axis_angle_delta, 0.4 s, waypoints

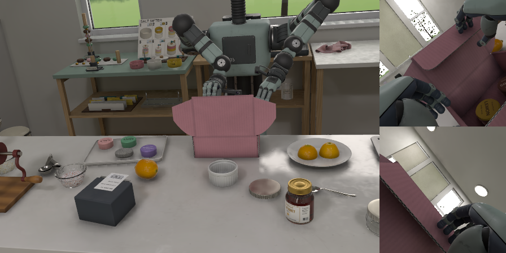R 661 -46 175, 86 -1 -51, 51 -1 86, 41, tips 12 15 105, 19 69 104, 4 70 104, -10 64 103. L 583 102 128, 31 -32 -90, -91 16 -37, 30, tips 13 -18 105, 18 -60 106, 3 -60 105, -11 -61 102. Base. Camera 1956 163 655, -90 -21 -39, -18 98 -10

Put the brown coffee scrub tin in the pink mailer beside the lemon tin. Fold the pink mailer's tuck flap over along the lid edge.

right position: -1.0 -0.2 3.1; rotation: 0.17 0.99 0.04 1.2; gripper: 3.2; thumb: 0.0 0.1 0.0; index: -0.1 -0.8 0.1; middle: 0.0 -0.9 0.0; ring: 0.0 -0.1 0.0
left position: 1.4 4.3 3.6; rotation: -0.83 0.33 0.45 17.7; gripper: 3.0; thumb: -0.1 0.1 0.1; index: 0.0 0.0 0.0; middle: 0.0 0.0 0.0; ring: 0.0 0.0 0.0
base: 0.0 0.0 0.0
